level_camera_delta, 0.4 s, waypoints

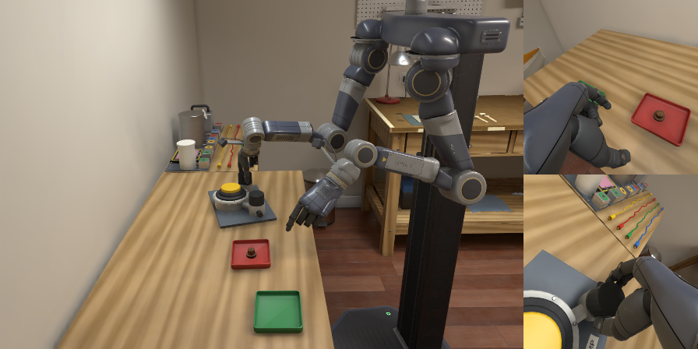R -79 615 1448, 0 100 0, -22 0 98, 50, tips 16 14 124, 23 80 125, 5 78 126, -10 43 56, -22 42 51. L 81 549 986, -38 88 29, 61 0 80, 47, tips 16 -4 124, 16 -89 126, 6 -43 74, -10 -40 65, -21 -39 59. Base. Camera 692, -1 39 92, 100 3 0

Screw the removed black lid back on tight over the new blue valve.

R499500500499408499508t499497500i500503500m501505500r500498507l501497505 L500499500t500500500i500501500m499500500r500500500l500500499 B500500500
